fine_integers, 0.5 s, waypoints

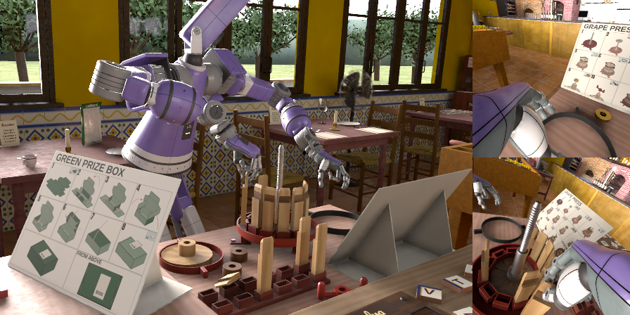R 422 -165 247, -8 15 -99, 87 49 0, 2, tips 15 39 124, 25 55 125, 5 56 125, -10 34 65. L 502 298 133, 29 -50 -82, -87 -50 0, 68, tips 15 -5 125, 24 -88 125, 6 -88 125, -10 -41 65. Base. Camera 1192 -1328 616, -56 80 -22, 82 58 3
42150,-16538,24660,-15037,-25871,-1287,204,1460,3852,12394,2491,5519,12491,512,5595,12534,-969,3411,6528,50237,29822,13344,23687,-13678,7504,6827,1467,-502,12461,2402,-8827,12549,601,-8831,12531,-1005,-4071,6545,0,0,0

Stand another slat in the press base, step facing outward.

39561,-9380,24094,-12505,-27082,-1063,0,2112,7856,10048,1941,3628,11565,502,3511,11339,-972,3410,6537,50237,29819,13335,23688,-13677,7501,6838,1477,-459,12458,2400,-8845,12548,595,-8883,12530,-1003,-4075,6511,0,1,-1
